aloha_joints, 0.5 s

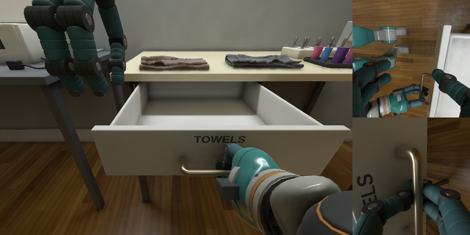R joints 77 41 -102 134 -10 -109 -66, 394 -97 698, 81 -1 -58, -58 -1 -81, 0, tips 0 4 139, 12 0 143, -12 0 142. L joints 101 54 -59 120 -77 99 89, 367 85 879, -21 -1 -98, 98 -1 -21, 61, tips 0 40 145, 12 -38 147, -12 -38 147. Torso joints 379. Base. Head 0 30. Camera 186 0 927, 87 0 -50, 0 -100 0
[1.767, 0.941, -1.034, 2.098, -1.337, 1.724, 1.560, 0.48, 0.000, 0.040, 0.145, 0.012, -0.038, 0.147, -0.012, -0.038, 0.147, 1.343, 0.711, -1.780, 2.331, -0.175, -1.900, -1.149, 0.00, 0.000, 0.004, 0.139, 0.012, 0.000, 0.143, -0.012, 0.000, 0.142, 0.379, 0.000, 0.000, 0.000, 0.000, 0.522]

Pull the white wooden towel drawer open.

[1.767, 0.942, -1.034, 2.101, -1.336, 1.724, 1.563, 0.48, 0.000, 0.040, 0.145, 0.012, -0.038, 0.147, -0.012, -0.038, 0.147, 1.341, 0.706, -1.781, 2.345, -0.175, -1.914, -1.151, 0.00, 0.000, 0.029, 0.117, 0.012, -0.024, 0.126, -0.012, -0.023, 0.127, 0.379, -0.009, 0.000, 0.000, 0.002, 0.521]
